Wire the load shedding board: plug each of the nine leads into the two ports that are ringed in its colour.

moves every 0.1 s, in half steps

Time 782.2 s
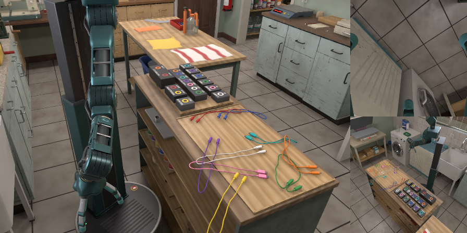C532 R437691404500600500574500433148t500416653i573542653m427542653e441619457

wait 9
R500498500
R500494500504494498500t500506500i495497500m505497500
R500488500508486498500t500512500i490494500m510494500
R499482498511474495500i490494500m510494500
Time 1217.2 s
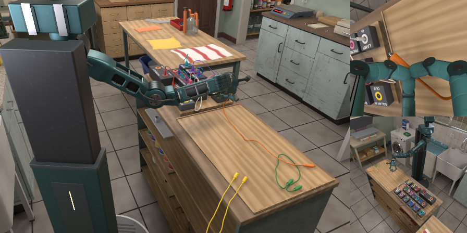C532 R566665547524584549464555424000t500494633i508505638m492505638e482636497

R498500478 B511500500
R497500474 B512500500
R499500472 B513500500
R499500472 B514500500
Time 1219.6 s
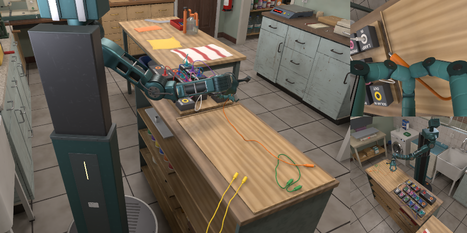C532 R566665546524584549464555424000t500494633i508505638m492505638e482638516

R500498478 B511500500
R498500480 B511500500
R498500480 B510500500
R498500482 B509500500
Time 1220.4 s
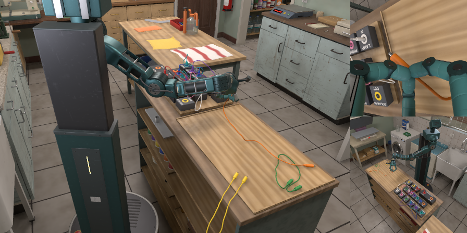C532 R566665546524584549464555424000t500494633i508505638m492505638e483636520

R499500494
R500500496 B502500500
R500500498
R498500502
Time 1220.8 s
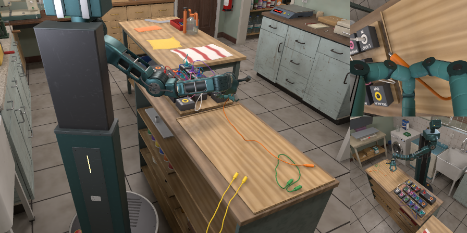C532 R567665546524584549464555424000t500494633i508505638m492505638e483636520

R499500506 B500500499
R499500506 B500500498
R498500504 B500500496
R498500504 B501500495
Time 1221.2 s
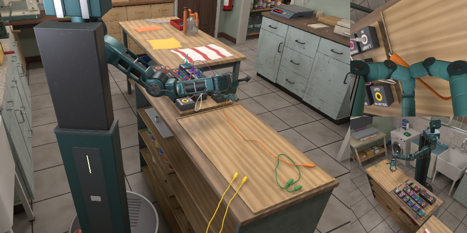C532 R566665546524584549463555425000t500494633i508505638m492505638e483636521

R498498504500498500500 B501500495
R499500506 B501500495
R497500508500498500500 B500500494
R497500510500498500500 B501500492
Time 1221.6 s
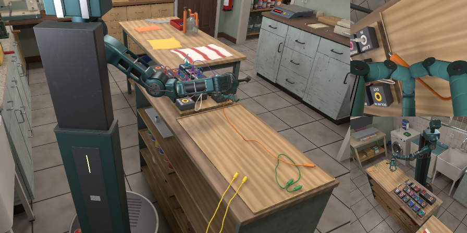C532 R567665546524584549463555425000t500494633i508505638m492505638e483637520

R497498510500498500500 B501500491
R498500512500498500500 B501500491
R496500517500496500500 B501500491
R494500517500496500500 B501500490
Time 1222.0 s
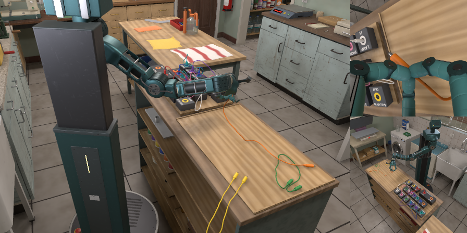C532 R567665545524584549462554425000t500494633i508505638m492505638e483637520

R496498517500496500500 B501500488
R497500517500496500500 B502500487
R495498519500496500500 B502500487
R494500523500496500500 B501500487
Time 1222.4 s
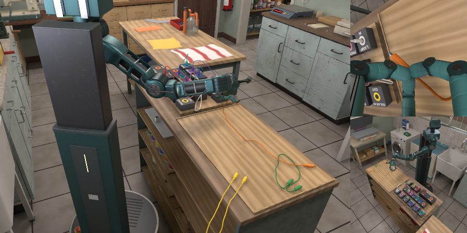C532 R567665544525584548462554425000t500494633i508505638m492505638e483638520

R495500525500494500500 B501500486
R495500526500494500500 B502500485
R495500524500494500500 B502500484
R494500526500494500500 B502500484
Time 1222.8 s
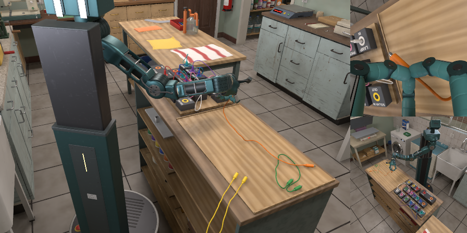C532 R567665543525584548462554425000t500494633i508505638m492505638e484638520

R493500530500494500500 B502500483
R493500531500494500500 B502500482
R492500531500494500500 B502500481
R492498531502492499500 B502500481
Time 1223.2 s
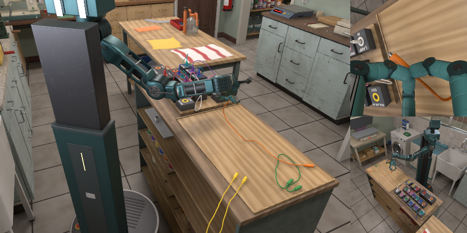C532 R567665542525584548461554425000t500494633i508505638m492505638e484639520

R493498533502492499500 B502500481
R494500535500492500500 B502500480
R493500536500492500500 B503500479
R491500535500492500500 B503500478
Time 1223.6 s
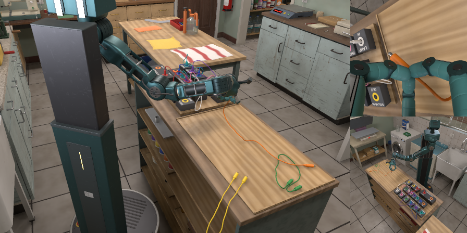C532 R567665541526584548461555426000t500494633i508505638m492505638e484640520

R490500538500492500500 B503500478
R492500540500492500500 B502500479
R492500540500492500500 B502500478
R491500541500492500500 B502500477
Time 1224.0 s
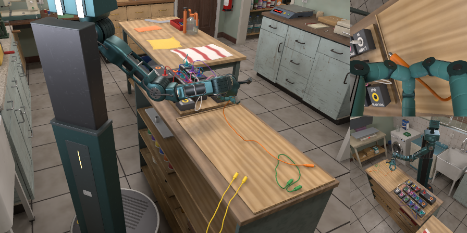C532 R567665541526584548461554426000t500494633i508505638m492505638e485642520

R492500541500492500500 B503500477
R491500542500490500500 B503500477
R491500542500490500500 B503500476
R491500545501490502500 B503500476
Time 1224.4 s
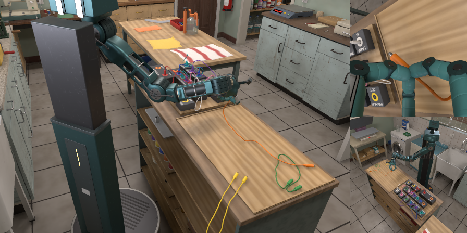C532 R567665540526584548461554426000t500494633i508505638m492505638e485643520

R491498543501492502500 B503500476
R490498544500490500500 B503500475
R490500543500490500500 B503500475
R490500546502490499500 B503500475
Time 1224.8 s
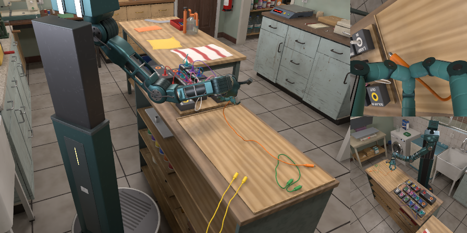C532 R567665540526584548460554426000t500494633i508505638m492505638e486644521

R491500546502490499500 B502500475
R490500547500490500500 B502500475
R490500546500490500500 B503500475
R491500546500490500500 B503500475
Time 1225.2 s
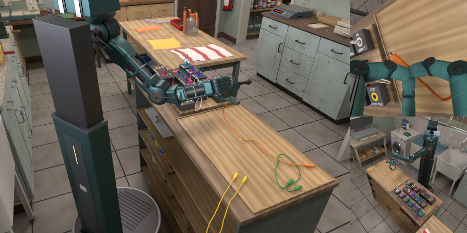C532 R567665539526584548461555426000t500494633i508505638m492505638e486646521

R493500548500490500500 B503500475
R491500547500490500500 B503500475
R489500547500490500500 B503500475
R490500545500490500500 B503500475
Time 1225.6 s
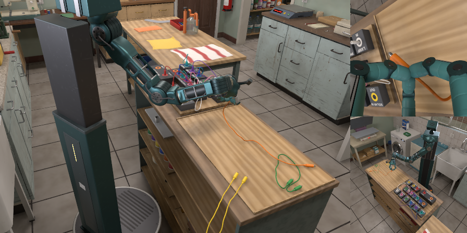C532 R567665539526584548460554426000t500494633i508505638m492505638e486647521

R491498545500490500500 B503500475
R491498546501490501500 B503500475
R490500548501490501500 B503500476
R491500545500490500500 B503500476
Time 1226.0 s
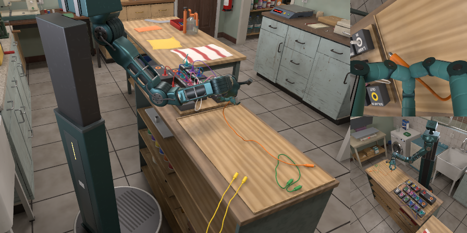C532 R567665539526584548460554426000t500494633i508505638m492505638e487648521

R492500545500490500500 B503500476
R491500544501492499500 B503500476
R492500544501492499500 B502500477
R492500546500490500500 B502500477
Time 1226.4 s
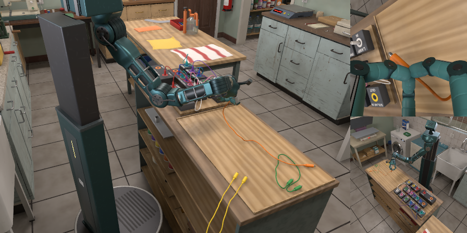C532 R567665539527584548460555426000t500494633i508505638m492505638e487650521

R491498545500490500500 B503500477
R491500542500490500500 B503500478
R492500542502490501500 B502500478
R493500542502492501500 B502500479
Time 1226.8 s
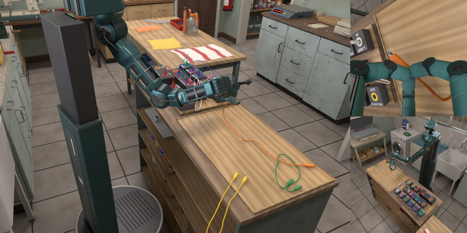C532 R567665540526584548461555426000t500494633i508505638m492505638e488651521

R492498538500492500500 B503500479
R492500539500492500500 B503500480
R492500540500492500500 B502500480
R493500539500492500500 B502500481
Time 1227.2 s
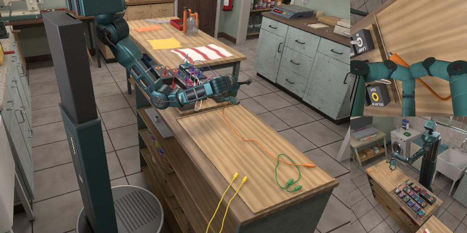C532 R567665540526584548460554426000t500494633i508505638m492505638e488652521

R493500536500492500500 B502500481
R494500536500492500500 B502500481
R493500535500492500500 B502500482
R493500535500492500500 B502500484
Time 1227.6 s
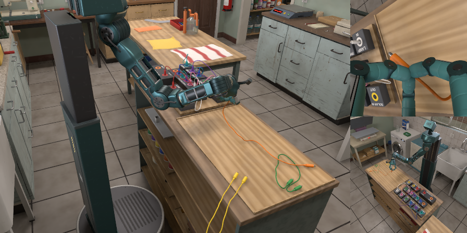C532 R567665540526584548461554426000t500494633i508505638m492505638e489653521

R495500534500492500500 B502500484
R493500533500494500500 B502500484
R494498528502494501500 B502500485
R494498529502494501500 B502500486
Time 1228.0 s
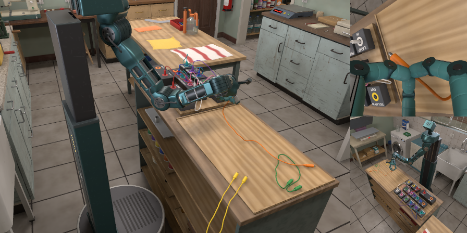C532 R567665541526584548461554426000t500494633i508505638m492505638e489654522

R495500529500494500500 B501500487
R496502527500494500500 B501500488
R497500525500494500500 B501500489
R495498524500494500500 B502500489
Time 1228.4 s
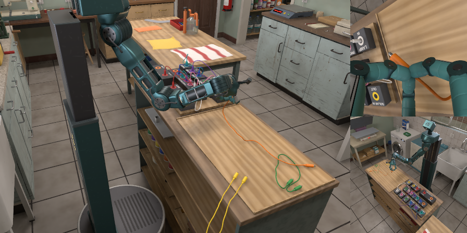C532 R567665542525584548461554425000t500494633i508505638m492505638e490654522

R495500520 B501500489
R497500521500496500500 B501500490
R496498520501496498500 B501500492
R497498518501496498500 B501500493
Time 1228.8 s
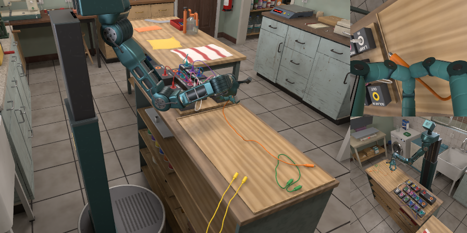C532 R566665542525584548462554425000t500494633i508505638m492505638e490655522

R497500516500496500500 B501500493
R498500514 B501500494
R499500513500498500500 B501500495
R497502512500498500500 B500500496
